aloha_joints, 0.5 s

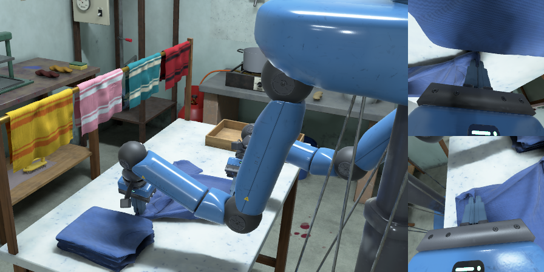R joints -42 29 67 52 -106 87, 324 234 65, -67 42 -62, 55 83 -2, 3. L joints 57 5 109 21 -107 -84, 359 509 33, 34 -10 -94, 54 84 10, 5. Torso joints 641. Base. Camera -790 598 759, 90 -21 -39, -21 -98 5
[1.000, 0.093, 1.895, 0.365, -1.867, -1.458, 0.05, -0.736, 0.510, 1.165, 0.910, -1.846, 1.518, 0.03, 0.641, 0.000, 0.000, 0.000]

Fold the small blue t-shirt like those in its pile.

[1.000, 0.095, 1.894, 0.364, -1.867, -1.458, 0.14, -0.736, 0.510, 1.164, 0.909, -1.849, 1.520, 0.00, 0.641, 0.000, 0.000, 0.000]
